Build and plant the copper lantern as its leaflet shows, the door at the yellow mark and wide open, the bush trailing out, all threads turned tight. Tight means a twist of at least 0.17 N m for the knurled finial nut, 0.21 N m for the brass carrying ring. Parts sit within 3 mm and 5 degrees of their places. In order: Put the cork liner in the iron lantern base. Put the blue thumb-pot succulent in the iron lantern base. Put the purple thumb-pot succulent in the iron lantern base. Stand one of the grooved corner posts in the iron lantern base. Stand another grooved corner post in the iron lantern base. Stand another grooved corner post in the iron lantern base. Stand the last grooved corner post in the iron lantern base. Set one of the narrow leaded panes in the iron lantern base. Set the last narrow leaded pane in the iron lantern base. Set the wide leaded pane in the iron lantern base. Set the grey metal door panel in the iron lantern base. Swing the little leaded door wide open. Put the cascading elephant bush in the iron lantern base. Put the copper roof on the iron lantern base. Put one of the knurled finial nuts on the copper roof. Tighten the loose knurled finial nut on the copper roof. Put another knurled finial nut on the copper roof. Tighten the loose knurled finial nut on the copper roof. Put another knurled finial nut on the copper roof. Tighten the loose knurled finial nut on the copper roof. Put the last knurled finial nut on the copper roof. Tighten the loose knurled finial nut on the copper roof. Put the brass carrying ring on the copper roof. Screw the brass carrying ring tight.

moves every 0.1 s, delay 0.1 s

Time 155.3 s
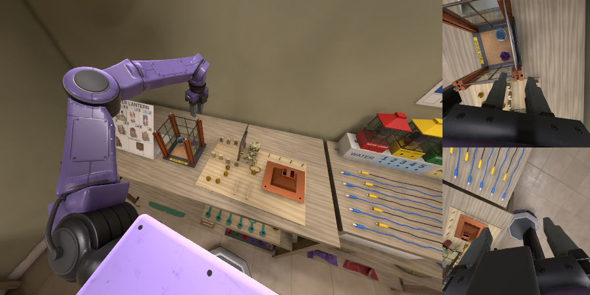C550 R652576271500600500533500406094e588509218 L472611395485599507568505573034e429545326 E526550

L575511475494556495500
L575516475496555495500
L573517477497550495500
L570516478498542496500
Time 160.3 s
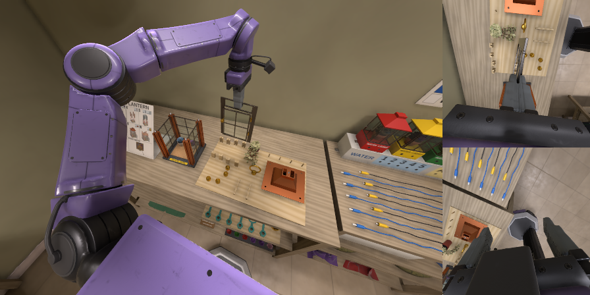C550 R652577271500600500533500406094e588509218 L514580366505600498449501414003e442534322 E526550

L494476482500524500500
L496484488500515500500
L498491493
hold
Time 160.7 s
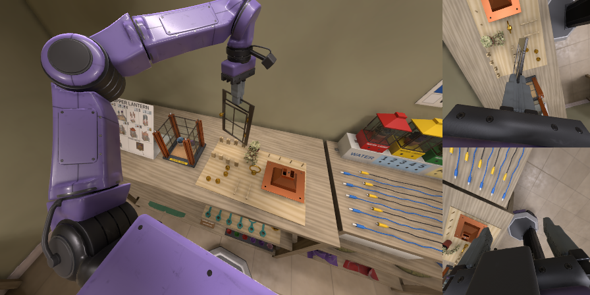C550 R652577271500600500533500406094e588509218 L512572360504600496426501433003e439530319 E526550

hold
hold
B500500501
B500500508
B500500521
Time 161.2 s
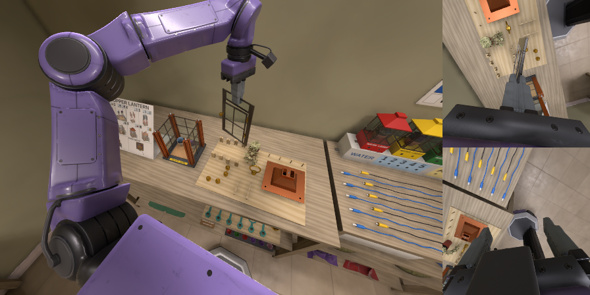C550 R652577271500600500533500406094e588509218 L512572359504600496425500433003e439529318 E526550

R499500501 L498499501 B500500536
B500500550
R497499503 L496500502 B500500561
B500500569
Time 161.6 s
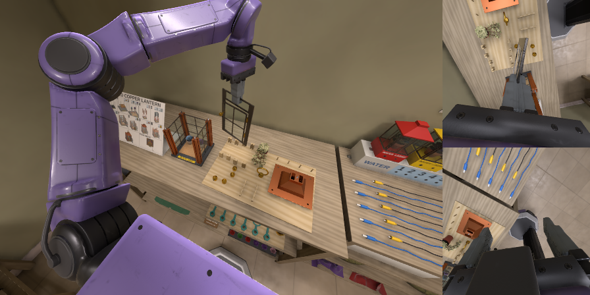C550 R652577271500600500533500406094e587509218 L512571359504600497425500433003e438529319 E526550

B500500574
L499499499 B500500575
B500500574
B500500568
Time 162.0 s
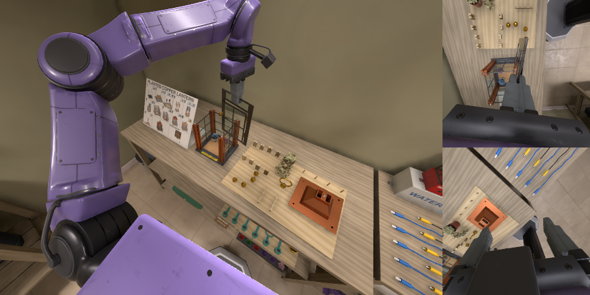C550 R652577271500600500533500406094e588509218 L512572359504600496425500433003e439529318 E526550

L500499499 B500500560
B500500549
B500500536
R501500498 L502499498 B500500521
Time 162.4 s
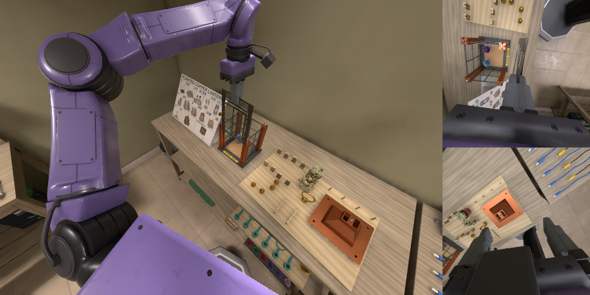C550 R652576271501600500533500406094e588509218 L512572359504600496425501433003e439529318 E526550

R502500497
L503499498
hold
hold
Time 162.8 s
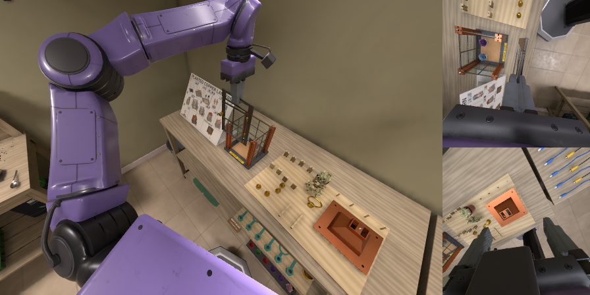C550 R652576271501600500533500406094e588509218 L512572359504600496425501433003e439529318 E526550

hold
hold
L503500506
L508501512
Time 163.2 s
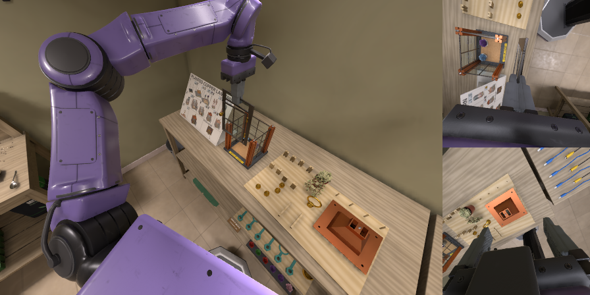C550 R652576271500600500533500406094e588509218 L512572359504600496425500433003e439529318 E526550

L516504524
L521507534
L522508536
L519508532500500500500
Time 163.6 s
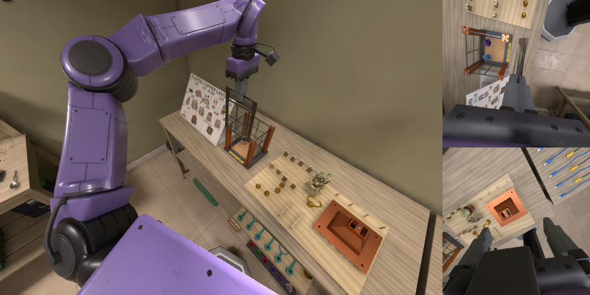C550 R652576271501600500533500406094e588509218 L517573367504600496425500433003e447531320 E526550

L513509521
L507510511
L502511504
L500511501
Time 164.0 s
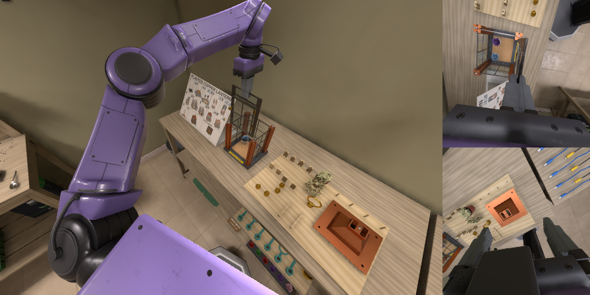C550 R652577271500600500533500406094e588509217 L522576375504600496425500433003e458536322 E526550

hold
L500503500
hold
hold
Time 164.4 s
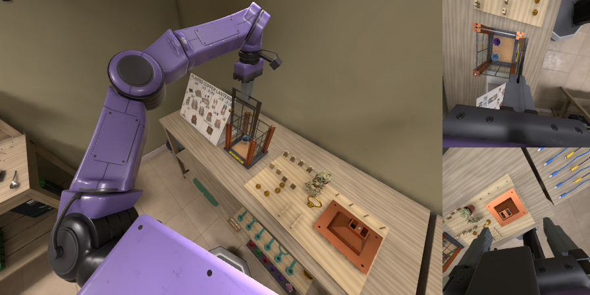C550 R652576271500600500533500406094e588509218 L522579376504600496425500433003e458537323 E526550

hold
hold
hold
L499501500
L499503500
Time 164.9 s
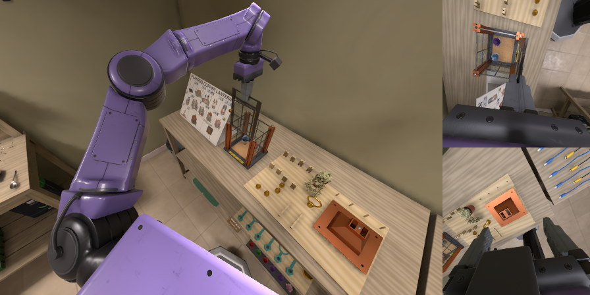C550 R652576271500600500533500406094e588509218 L522579376504600496425500433003e458537323 E526550

L499505499
L500506499
L500506500
L500507500
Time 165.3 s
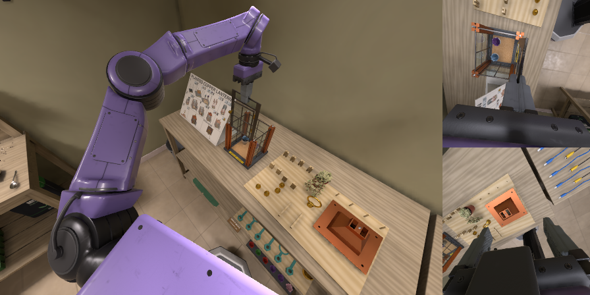C550 R652576271500600500533500406094e588509218 L522581376504600496425500433003e457537323 E526550

hold
L500503499
hold
hold
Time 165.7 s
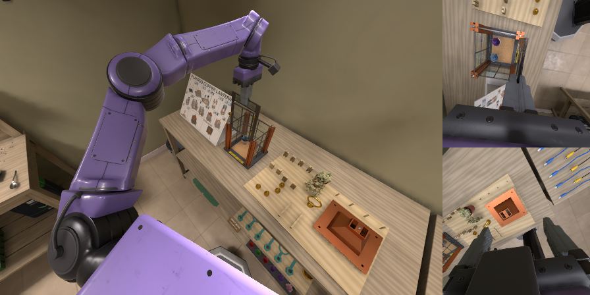C550 R652576271500600500533500406094e588509218 L522583376504600496425500433003e456538324 E526550

L499499500
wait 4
L499499500
hold
hold
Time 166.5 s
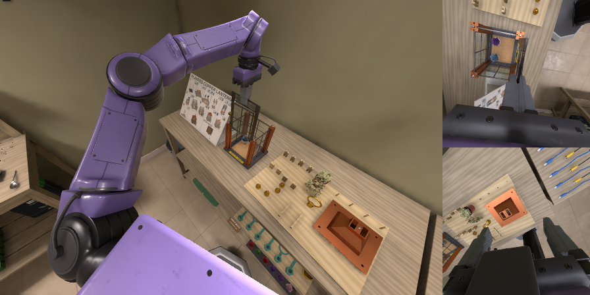C550 R652576271500600500533500406094e588509218 L522583376504600496425500433003e456538324 E526550

L500508500
L499519500
L499538500
L500552500
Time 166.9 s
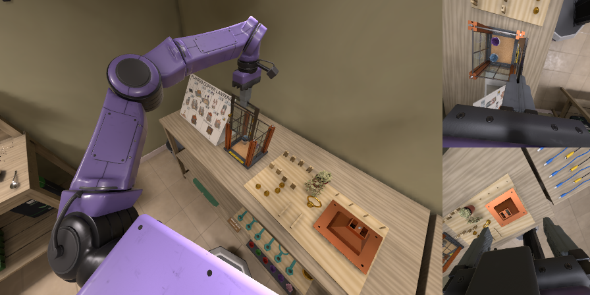C550 R652576271500600500533500406094e588509218 L522587376504600496425500433003e455539325 E526550

L500564500
L500567500
L500563500
L500556500500499500500
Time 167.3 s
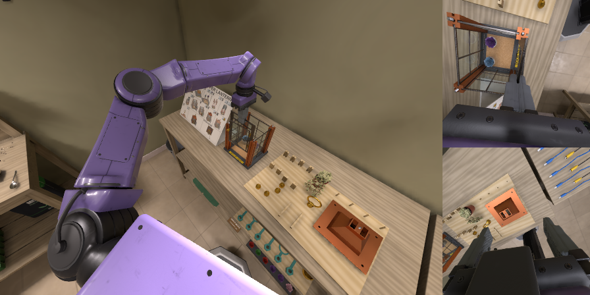C550 R652576271500600500533500406094e588509218 L522610376504600496425500433003e452547329 E526550

L500546499
L500536499
L500525499
L499515500
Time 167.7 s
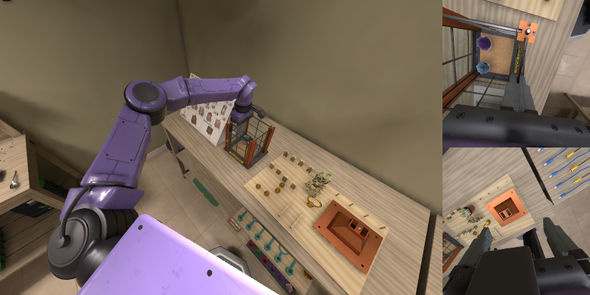C550 R652576271500600500533500406094e588509218 L522626376504600496426500433003e452555331 E526550

L499507500
hold
hold
hold
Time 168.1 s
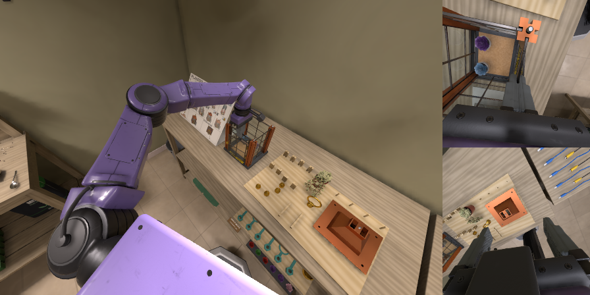C550 R652576271500600500533500406094e588509218 L522629376504600496426500433003e452557332 E526550

hold
L500501500500500501531
hold
hold
hold
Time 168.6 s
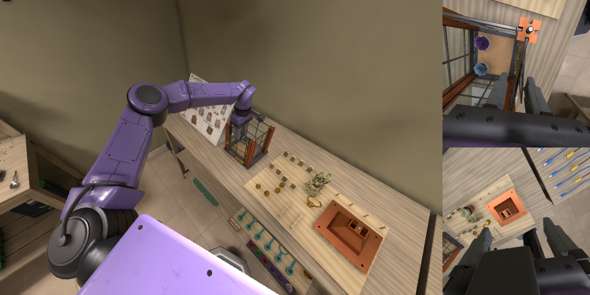C550 R652576271500600500533500406094e588509218 L522629376503600496426500433034e452557332 E526550

L500496500
L500489500
L500482499
L500477499
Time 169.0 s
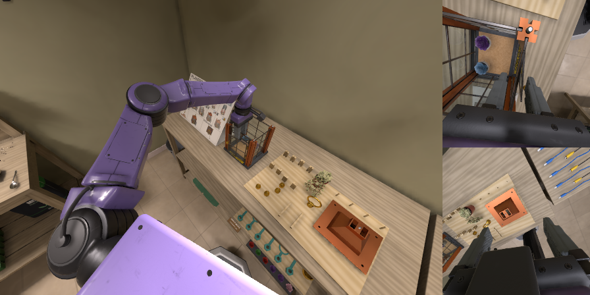C550 R652576271500600500533500406094e588509218 L522627376503600496426500433034e452556332 E526550

L498476499500499499500
L493480498501496499500
L484482496502488497500
L473482493505476494500
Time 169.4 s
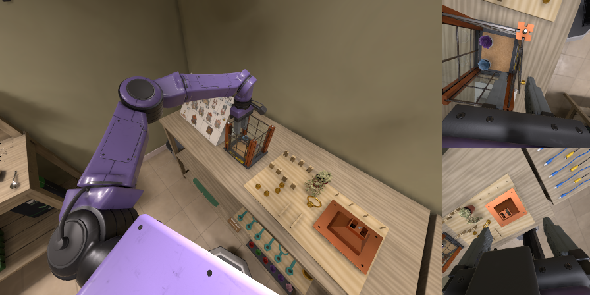C550 R652577271500600500533500406094e588509218 L520619376504600497428501431034e450552331 E526550

L468484492506467491500
L467489490506464489500
L472496491504466489500
L477503493503468489500
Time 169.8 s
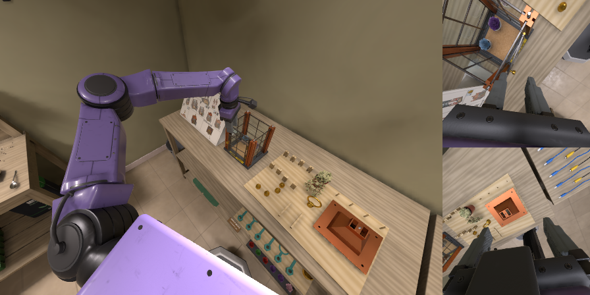C550 R652576271500600500533500406094e588509218 L510614373514599508460513409034e432549329 E526550

L481510496502469489500
L484515498502469487500
L486520499501467485500
L488525500500465482500
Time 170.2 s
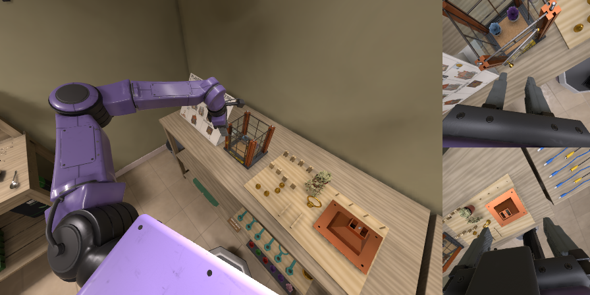C550 R652577271500600500533500406094e588509218 L503618371524595519500519402034e416553325 E526550

L491530504499463480500
L496534507498462478500
L502536510498464478500
L507536512497470480500
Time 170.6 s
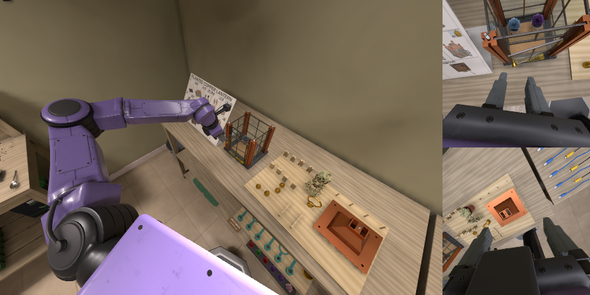C550 R652576271500600500533500406094e588509218 L500629373535588531547512413034e407561322 E526550

L509531512498478485500
L508522510498487491500
L506512506499494495500
L503505503
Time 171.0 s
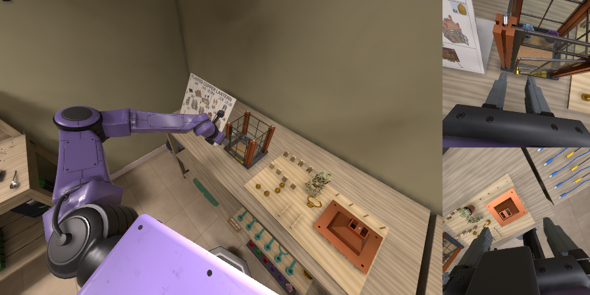C550 R652576271500600500533500406094e588509218 L503639376541583539569500427034e407567323 E526550

hold
hold
L501505500501496500496
L503511501501493501500
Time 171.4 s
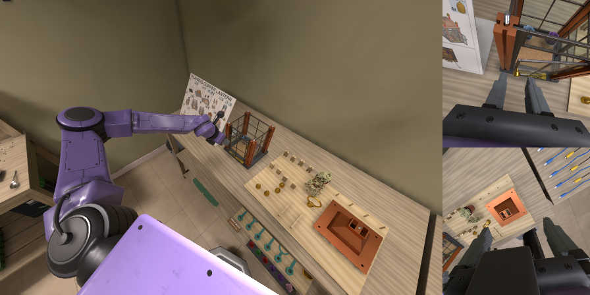C550 R652576271500600500533500406094e588509218 L503640377542582539569499428032e408568323 E526550

L506517503501492501500
L507519505501494500500
L506516506501496500500
L504511504
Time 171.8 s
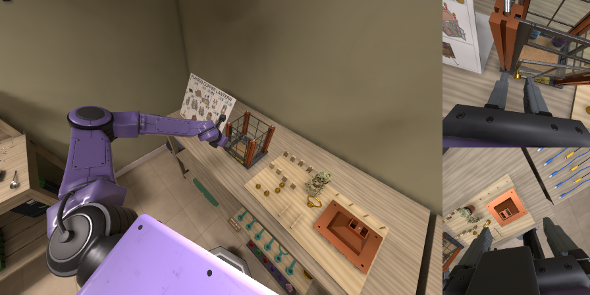C550 R652576271500600500533500406094e588509218 L505646378538582544575500434030e412569326 E526550

L502504503
hold
hold
hold
L500500500500500500470
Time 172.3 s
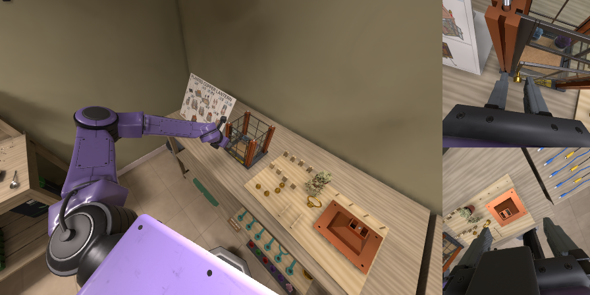C550 R652576271500600500533500406094e588509218 L506647379537582544576501435030e414570327 E526550

hold
hold
hold
L499500499
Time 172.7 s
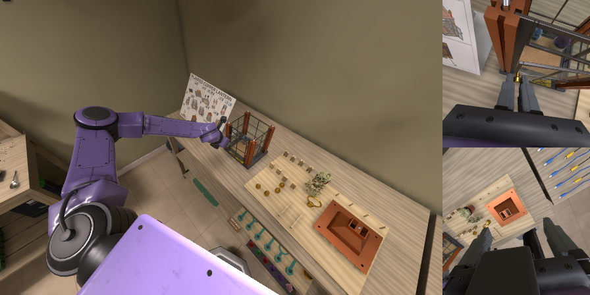C550 R652576271500600500533500406094e588509218 L506647379537582544576501435013e414570327 E526550

L498500496499496500500
L496500493499492500500
L494500487499487500500
L493500483499482500500
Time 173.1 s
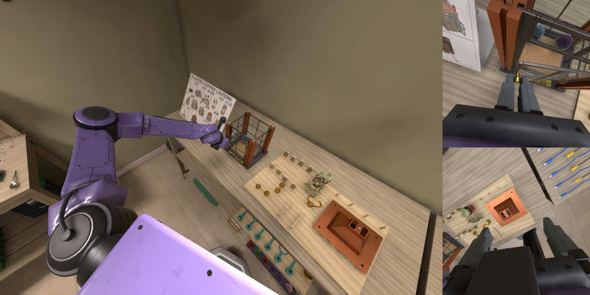C550 R652576271500600500533500406094e588509218 L505647378534582546580501440013e414570327 E526550

L493500478496478501500
L493500476493476502500
L495500474490475503500
L497500473488475503500
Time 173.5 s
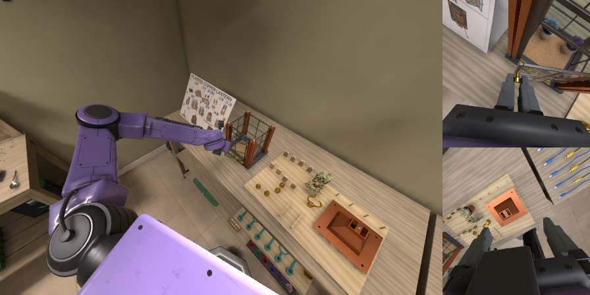C550 R652576271500600500533500406094e588509218 L503647370520585550593500464013e415569327 E526550

L499500473487474503500
L501500473487474502500
L503500474488474501500
L505500474488475500500
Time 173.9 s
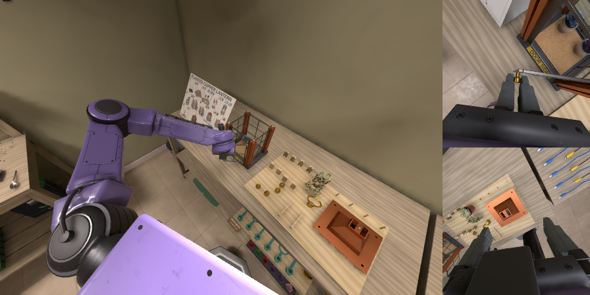C550 R652576271500600500533500406094e588509218 L502647361502592540600500496013e423566330 E526550

L507500475487475499500
L510500475488475498500
L512500476490475497500
L514500477492475497500
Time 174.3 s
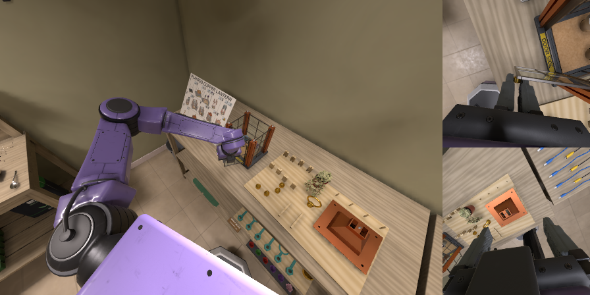C550 R652576271500600500533500406094e588509218 L505647352492596526596500528013e429567332 E526550

L515500479495475497500
L517500480498475498500
L518500482499475499500
L520500483500475500500
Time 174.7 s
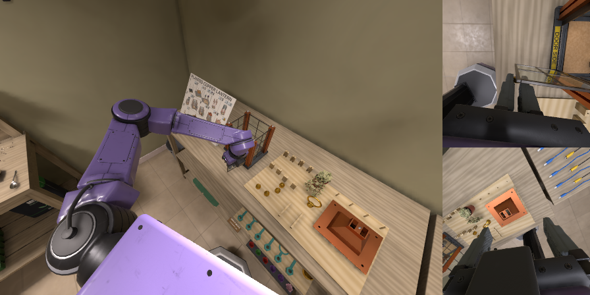C550 R652576271500600500533500406094e588509218 L511647344488598517582500557013e436568333 E526550

L521500485500475500500
L522500486500474500500
L523500488500474499500
L524500490500475499500
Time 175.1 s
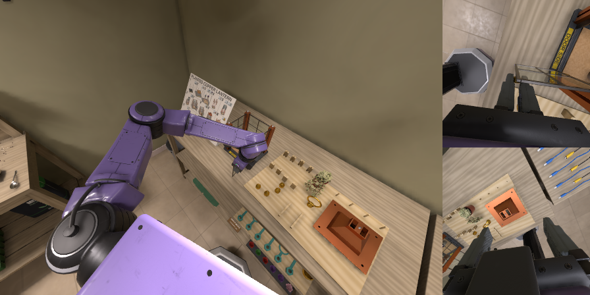C550 R652576271501600500533500406094e588509218 L518647339483598513560500580013e446570334 E526550

L523500493500477499500
L521500495500479499500
L516500497500484499500
L511500498500489499500
